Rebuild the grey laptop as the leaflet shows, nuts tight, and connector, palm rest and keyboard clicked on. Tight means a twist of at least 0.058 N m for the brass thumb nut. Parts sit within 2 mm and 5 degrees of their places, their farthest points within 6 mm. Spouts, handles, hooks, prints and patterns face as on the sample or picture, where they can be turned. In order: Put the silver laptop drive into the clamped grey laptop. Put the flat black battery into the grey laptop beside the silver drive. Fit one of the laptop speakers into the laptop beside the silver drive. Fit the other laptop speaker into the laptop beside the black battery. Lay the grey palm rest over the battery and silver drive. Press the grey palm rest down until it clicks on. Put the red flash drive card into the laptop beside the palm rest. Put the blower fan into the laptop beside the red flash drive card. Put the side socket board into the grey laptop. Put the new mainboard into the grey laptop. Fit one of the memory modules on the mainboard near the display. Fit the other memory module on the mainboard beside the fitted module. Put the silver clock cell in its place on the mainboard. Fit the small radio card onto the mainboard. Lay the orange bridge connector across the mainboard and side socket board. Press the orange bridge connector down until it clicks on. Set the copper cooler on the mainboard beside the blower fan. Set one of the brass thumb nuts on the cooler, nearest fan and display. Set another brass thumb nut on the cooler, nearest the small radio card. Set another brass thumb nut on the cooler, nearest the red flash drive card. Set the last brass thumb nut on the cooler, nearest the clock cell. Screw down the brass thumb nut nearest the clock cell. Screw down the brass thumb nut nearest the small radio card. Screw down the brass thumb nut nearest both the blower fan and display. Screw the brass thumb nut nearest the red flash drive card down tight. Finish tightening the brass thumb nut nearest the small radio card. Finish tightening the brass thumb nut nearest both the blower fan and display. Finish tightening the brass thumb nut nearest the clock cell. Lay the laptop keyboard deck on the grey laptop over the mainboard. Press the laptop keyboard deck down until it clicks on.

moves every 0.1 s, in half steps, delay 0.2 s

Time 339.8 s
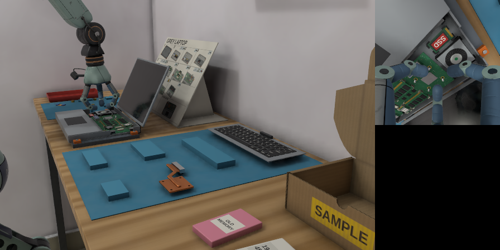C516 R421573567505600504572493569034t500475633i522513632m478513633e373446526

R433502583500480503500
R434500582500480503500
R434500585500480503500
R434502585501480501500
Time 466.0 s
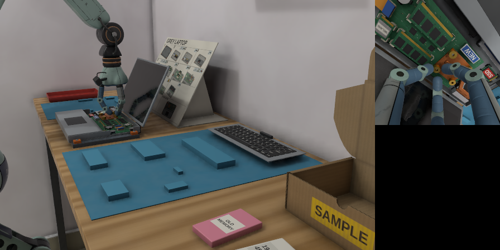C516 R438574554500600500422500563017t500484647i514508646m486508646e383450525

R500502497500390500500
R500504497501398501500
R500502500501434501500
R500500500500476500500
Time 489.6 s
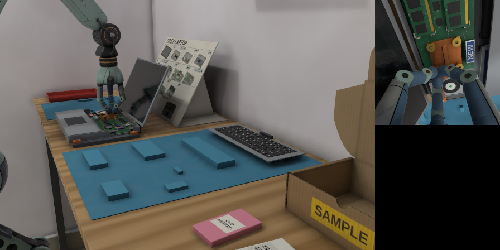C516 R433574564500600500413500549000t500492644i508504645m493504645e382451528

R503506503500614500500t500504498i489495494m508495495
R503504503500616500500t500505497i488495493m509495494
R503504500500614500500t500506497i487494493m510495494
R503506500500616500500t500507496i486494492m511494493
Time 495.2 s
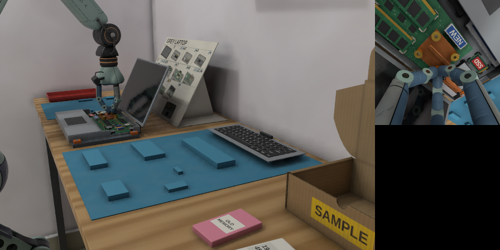C516 R433575564500600500452500588000t500492645i508504645m493504645e382451528

R503504503499614499500t500511494i483491489m515492490
R503504500500616500500t500512494i482490488m515492489
R503506500501616499500t500512493i482490487m516491488
R503506500501614499500
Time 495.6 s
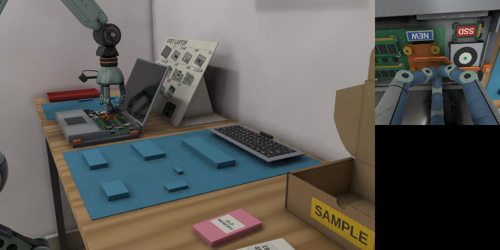C516 R434575564500600500535500594000t500492645i507504645m493503645e382451529

R503506500500616500500
R503506500500616500500
R503506500499616499500
R501506499499614499500
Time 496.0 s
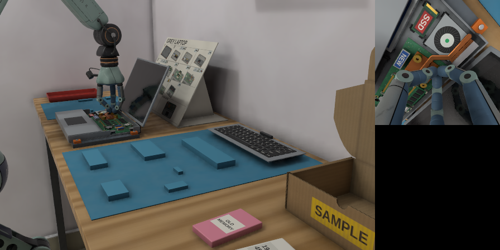C516 R434575564500600500594500535000t500492645i507504645m492503645e383451528

R501506499500616500500
R501506499501614499500
R500506500499616499500
R500506500499616499500
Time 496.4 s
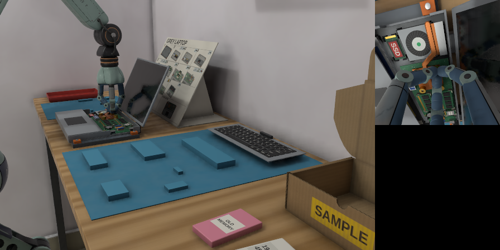C516 R434575563500600500587501451000t500492645i507504645m492503645e382451528

R500504500499606499500m516492489
R501498501500566500500t500507496i488493492m511495493
R501494501500516500500t500498500i499499498m501500499
R501494501500456500500t500492502i506504501m494504501
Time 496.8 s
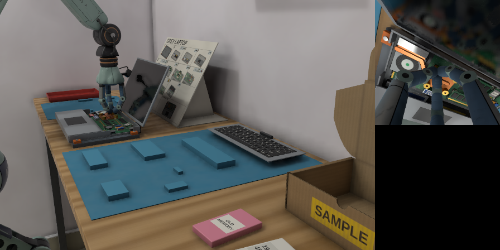C516 R434575563500600500534500406000t500492644i507504645m492503645e382451528

R501496501501410499500t500491502i508504501m493505501
R501500501500390500500m494504502
R501502501500388500500
R501500501501386501500
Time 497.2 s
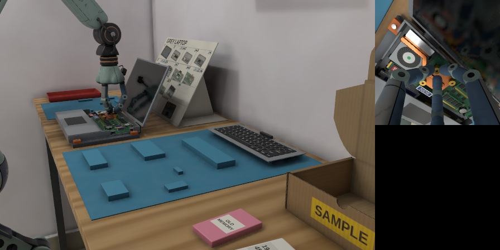C516 R434574564500600500578500438015t500484646i513507646m487508646e382450528

R500500500501386501500
R500500500500388500500
R501500501500388500500
R500500503500384500500
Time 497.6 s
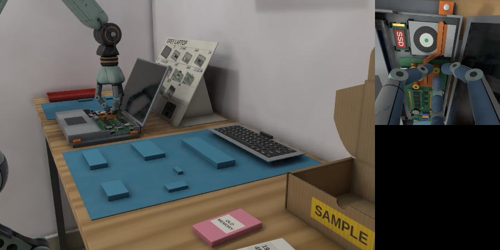C516 R434574564500600500598500518017t500483646i515508646m486508647e382451528

R499500501500386500500
R499500501500384500500
R499500501499384501500
R497500500499388501500
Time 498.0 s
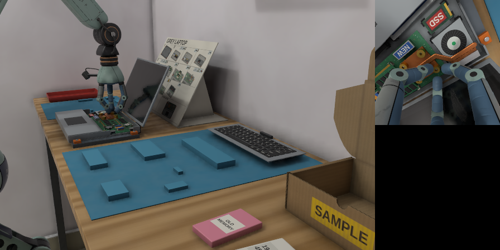C516 R434574564501600500549499587017t500483646i515508646m486508647e382450528

R499500499501388501500
R500500500501386501500
R500500500500384500500
R497500500500384500500
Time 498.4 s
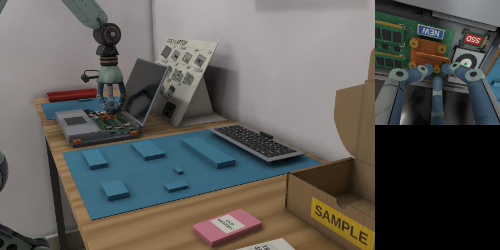C516 R434574564500600500467500594017t500483646i515508646m486508647e382451528

R499500499500384500500
R499502499500388500500
R499504499500388500500
R500504500500386500500
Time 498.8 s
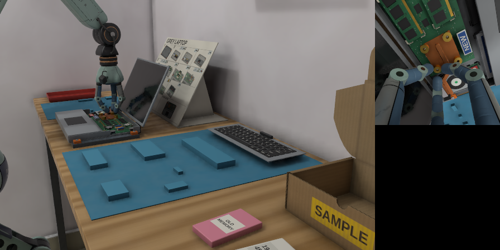C516 R433574564500600500406500535017t500483646i515508646m486508647e382450528

R501502499501394501500
R501502499501434501500
R499500499500478500500
R499500499
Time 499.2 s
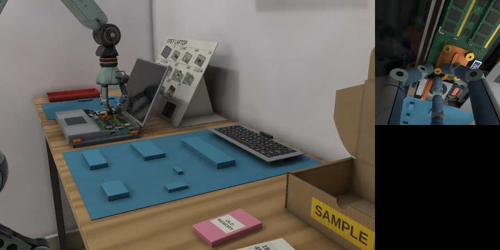C516 R434575564500600501406500466017t500483646i515508646m486508647e382451528

R500500500
Rt500505500i496498500m504498500
hold
R500502500t500505500i496498500m505497500
R500504500t500505500i496498500m505497500
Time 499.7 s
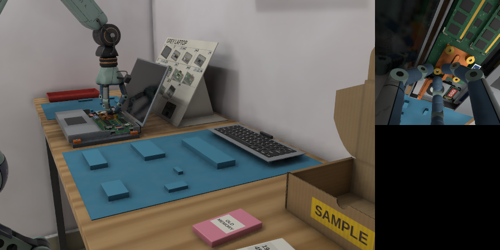C516 R433575564500600500406500465013t500486647i513507646m487507647e382451528

R500504500500508500500t500501500i500501500m501499500
R500502500500548500500t500505497i493496496m507496495
R500504500500590500500
R499504501500610500500
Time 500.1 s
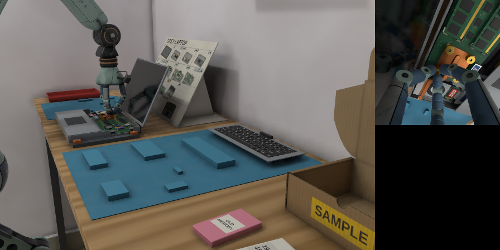C516 R433575564500600500404500471008t500488647i511506647m490506647e382451528

R499504501497614500500m504497498
R501504501499616501500t500503499m505497498
R501504501500614500500t500504498i494498497m506496497
R501506501499616499500i492497496m506496496
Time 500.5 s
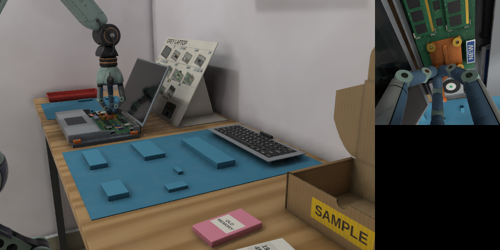C516 R433575564500600500413500550002t500491645i509504645m493504645e382451528

R501506501499618499500t500505498m507495496
R501504501500614500500t500505498i490496495m508495495
R501504501500614500500t500506497i489496494m509495494
R501506501500616500500t500507496i488495493m510494493
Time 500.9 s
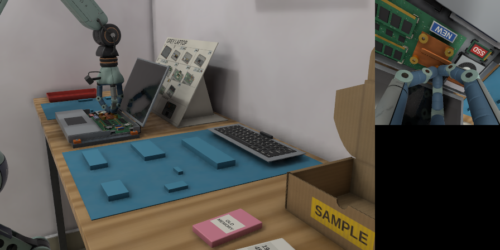C516 R434575564500600500481500598001t500492645i509503645m493504645e382451529

R501506501501616499500t500508496i487495493m512494493
R503506500501618499500t500509495i487494492m513493492
R503506500500616500500t500510495i486494491m514493491
R501506501500614500500t500510494i485493490m515492490
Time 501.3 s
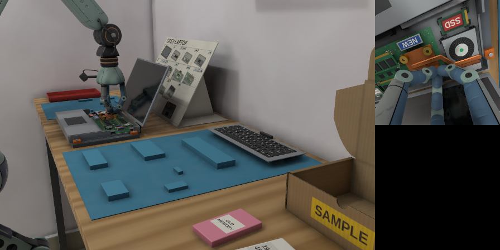C516 R434575564500600500563500578001t500492645i509503645m493503645e382451528

R501506501499616499500t500511493i484493489m516492489
R501506501499616499500
R501504501501616499500
R501504501501616499500
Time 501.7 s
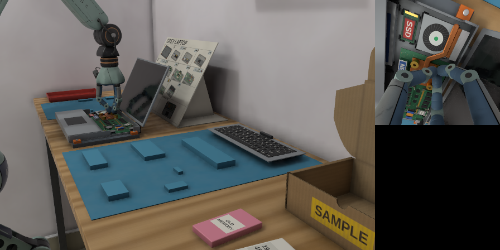C516 R434575564500600499600500503000t500492644i508503645m493503645e383451529

R501504501499616499500
R501504501499614499500
R501504501501608499500t500512494m517492489
R501498501501570499500t500507496i489495493m512495492
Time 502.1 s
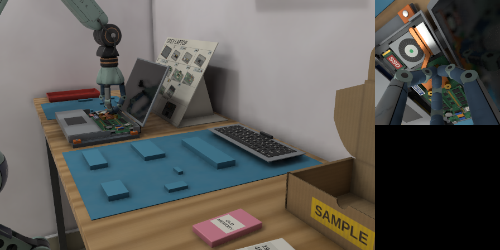C516 R434575563500600499568500427000t500492644i508503645m493503645e383451528

R501492501501516499500t500498500i499500499m501501498
R503486503500456500500t500492502i505504502m494505502
R501484501500410500500i507505502m493505502
R496492498500390500500t500494502
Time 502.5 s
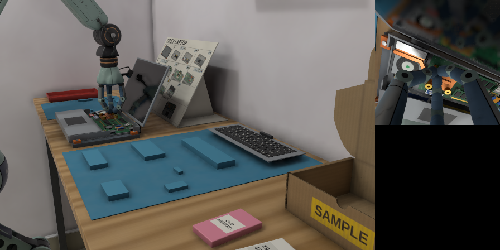C516 R434574563500600500539500408001t500491644i508504644m493504644e382450528

R492498497500388500500m497502501
R490500495501386501500
R487500495501384501500
R489500497500386500500
